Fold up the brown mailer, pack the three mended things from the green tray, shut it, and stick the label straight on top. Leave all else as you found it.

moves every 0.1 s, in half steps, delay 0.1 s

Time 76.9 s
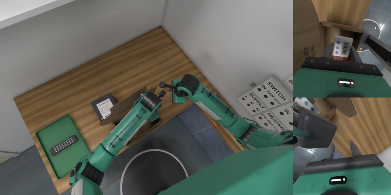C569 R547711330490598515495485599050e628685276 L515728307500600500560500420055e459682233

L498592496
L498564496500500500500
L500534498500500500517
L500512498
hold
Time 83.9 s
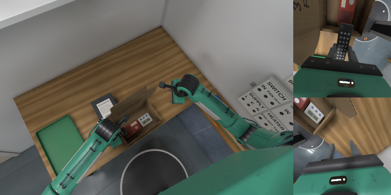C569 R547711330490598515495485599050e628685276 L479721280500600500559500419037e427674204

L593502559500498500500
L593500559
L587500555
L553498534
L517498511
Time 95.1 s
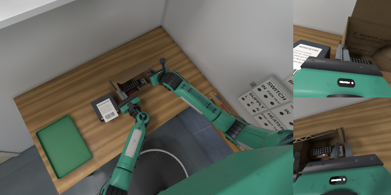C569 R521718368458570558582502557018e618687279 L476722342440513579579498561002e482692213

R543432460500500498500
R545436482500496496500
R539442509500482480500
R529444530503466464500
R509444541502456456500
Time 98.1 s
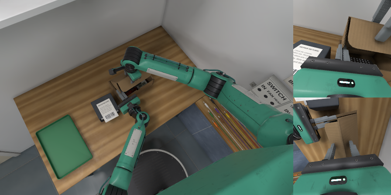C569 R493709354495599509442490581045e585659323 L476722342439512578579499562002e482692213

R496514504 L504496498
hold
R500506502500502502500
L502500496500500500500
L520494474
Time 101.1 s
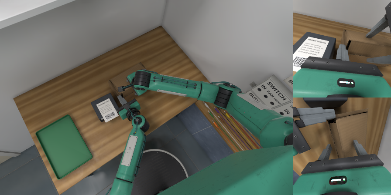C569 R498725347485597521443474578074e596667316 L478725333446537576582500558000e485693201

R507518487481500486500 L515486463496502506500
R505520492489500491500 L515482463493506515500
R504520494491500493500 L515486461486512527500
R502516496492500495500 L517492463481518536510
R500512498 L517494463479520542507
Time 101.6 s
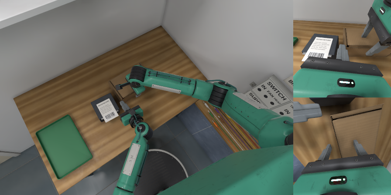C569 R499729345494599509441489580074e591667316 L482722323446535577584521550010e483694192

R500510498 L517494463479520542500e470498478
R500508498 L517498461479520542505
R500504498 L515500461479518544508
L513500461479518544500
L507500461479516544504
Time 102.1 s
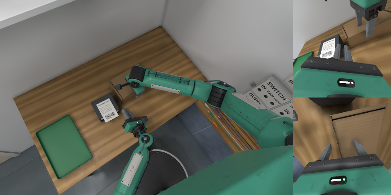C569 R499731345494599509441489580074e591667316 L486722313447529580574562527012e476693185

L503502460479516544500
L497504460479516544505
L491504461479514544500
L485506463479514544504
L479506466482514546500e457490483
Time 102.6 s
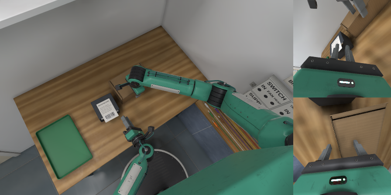C569 R499731345494599509441489580074e591667316 L485723302448523582544590502025e469691178

L473506468482514546505
L473508470481512544500
L473508470483510537504
L475508470490506523500
L476506472
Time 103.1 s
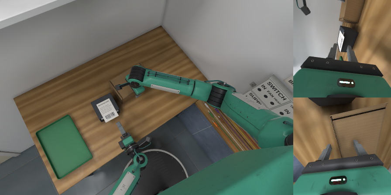C569 R499731345494599509441489580074e591667316 L478726294449518584510598485034e458688173

L486504481
L495500492500498500500
hold
hold
R502478498500500498496 L488502519
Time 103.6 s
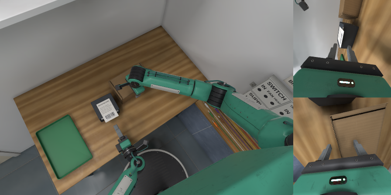C569 R499731345494599509441489580074e591667316 L476726292448518584509598485034e457687171

R502454500500500498491 L475504538
R505448514 L470504547
R512454523498504502496 L472504544500500500492
R519466535496520502500 L477502538
R521478542492540505495 L484502527500500500470e490502529
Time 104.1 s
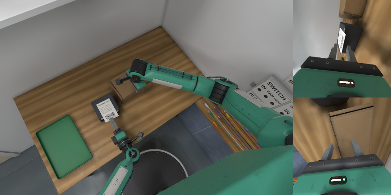C569 R501720350494600507447490584061e593664319 L468727304448518584509598485026e456688179

R522486546490550505500 L493500515
R524490546490552505496
R524494548490552505500
R522496550490552503496
R520494549490550503500
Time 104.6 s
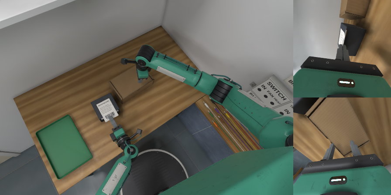C569 R507718363492600502493498600048e593664319 L468727305448517584509599486000e455688181

R522492548490550503495 L500496500
R524492548490552501500 L500460504
R524492548490552501496 L505422512
R522490546492550501500 L525424536
R524492548490550499495 L543450563502498500500
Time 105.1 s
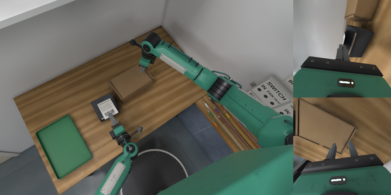C569 R513716376490599497540507591039e591662321 L470716309448518584509598485000e455688182

R524492548490550499500 L555476582502496500500
R524494548490550499496 L559494587500496500500e560516593
R522492548490552499500 L559500587500496500500
R520490545490548499500 L557500586500496500500
R512494525494528498500 L559502584500496500500
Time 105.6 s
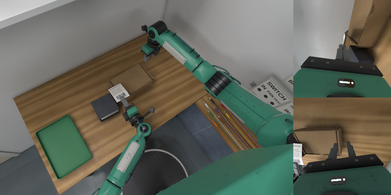C569 R519715390489599491577514562030e586657324 L485713333445517582510598486000e472692206

R504496506500510500500 L559502584500496500500
L557500586500496500500
L553500580500496500500
L532500548
L511498513
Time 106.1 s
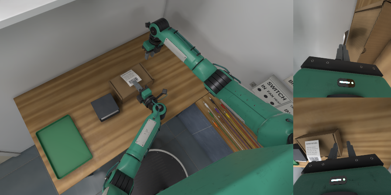C569 R520714391488599492580514558030e586657324 L499714354442517579510599486000e488688228

L498498496
hold
hold
hold
hold
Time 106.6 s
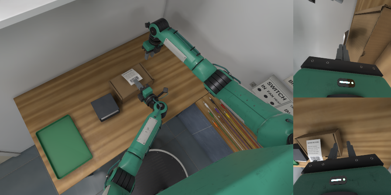C569 R519714391488599492580514558030e586657324 L498714354442517580510599486000e488688228

L498498498
L496498496
hold
hold
hold
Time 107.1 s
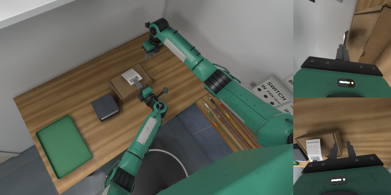C569 R519714391488599492580514558030e586657324 L498714354442517580510599486000e488688228

R470500474502500496500 L500514496500498500500
R438504451504500494500 L498532494
R423506438505498492500 L499538492500498500500
R425508440505498492500 L501534490500498500500e497494518
R427512442505500492500 L503520492500498500500e493494519
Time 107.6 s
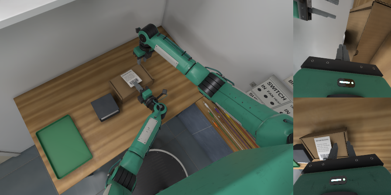C569 R505716380494600495580508560030e577659320 L498721353441517579510599486000e489687230

R429518444505500494500 L500506496
R431526443507498493500
R438532449505498494500
R461536469504500496500
R487538489
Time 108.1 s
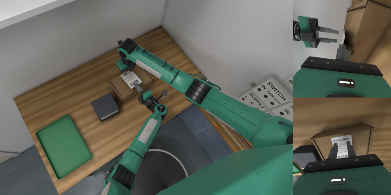C569 R488724368500600500580500560030e564660314 L498722352440517578510599486000e488687231

R502538498
R502532498
R502516498
R502516498 L502498498500500500516
hold
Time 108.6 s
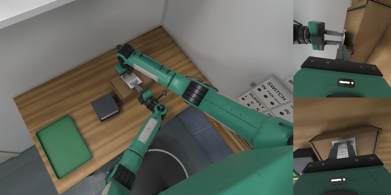C569 R488729368500600501580499560030e562660313 L498722353440517578510598486006e488687231

hold
hold
L500498496
L512496479
R504512496 L521492460500500498500
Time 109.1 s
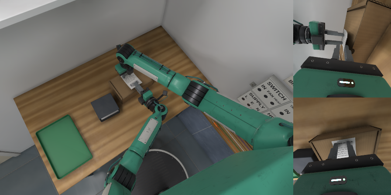C569 R488729368500600501580499560030e562660313 L500722351440517578510598486016e488687230

R507494489e512502505 L495484444497500492500
R514478481 L459476437495498486500
R525476466 L438470433495498486500
R534492451 L440468431497498486507
R525516464 L440468431497498484500
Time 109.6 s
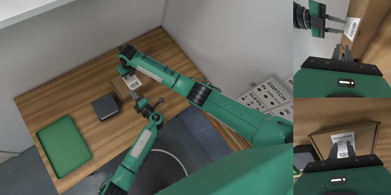C569 R493727361500600500580500560030e572666312 L490716334442527577521596482020e479692210

R511532487 L440470433495496484516
R502526500 L439472437495496486500e451498438
R500510498 L437474437495496486514e449494440
R505492494 L437474437495496484500e451492440
R513476483 L443474442495496486500
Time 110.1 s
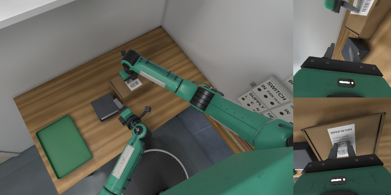C569 R495729359501600500580499560030e573667311 L474709317445540574536591478050e466692191

R525474468 L467482461497498492500
R536492453
R527518466
R511534489
R500526500
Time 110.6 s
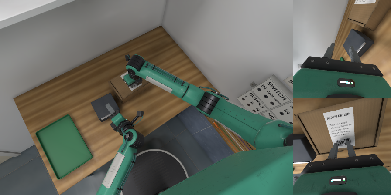C569 R500730352500600500580500560030e581672307 L470706312446542573539589477050e462691186

R500504498
R504468500496500500500
R510430503494500504500
R534418521
R561436537496500504507
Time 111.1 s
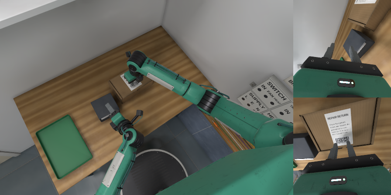C569 R503719355498600498580502560030e584671310 L469707312446542573539589477050e462691187

R576456550496500504500e557482530
R581472556496500504506
R581480560496500504500
R581480560496500504507
R581478558496500504500
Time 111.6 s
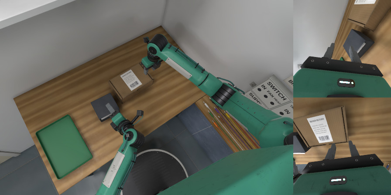C569 R524711370494600495580508560050e600667316 L469707312446542573539589477050e462690187

R576478552
R547486530500500502500
R515494509
hold
R498498496
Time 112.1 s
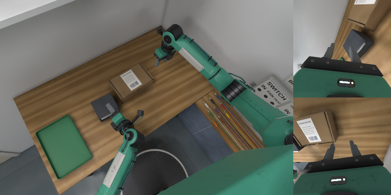C569 R535708378492599494580510560050e607664318 L470707312446542573539589477050e462690187

hold
hold
hold
R500498496
hold
hold
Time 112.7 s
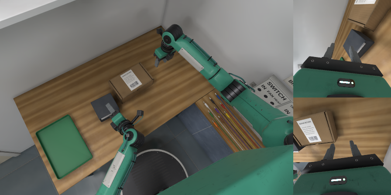C569 R534708377492599494580510560050e607665318 L470707312446542573539589477050e462690187

hold
hold
hold
hold
hold
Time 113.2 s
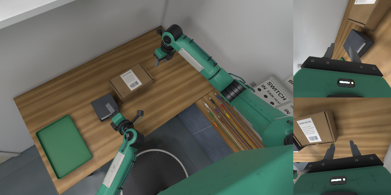C569 R534708377492599494580510560050e607665318 L470707312446542573539589477050e462690187

hold
hold
